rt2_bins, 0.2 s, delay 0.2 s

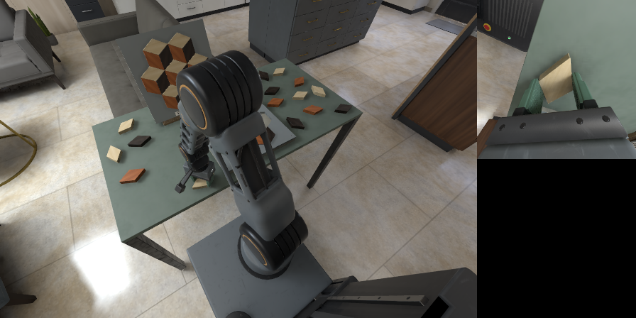R 388 44 867, 0 0 -100, 79 62 0, 51. Base. Camera 1 128 1530, 48 -31 -82, -54 -84 0

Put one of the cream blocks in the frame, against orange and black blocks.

0 131 116 147 128 128 126 124 128 128 128
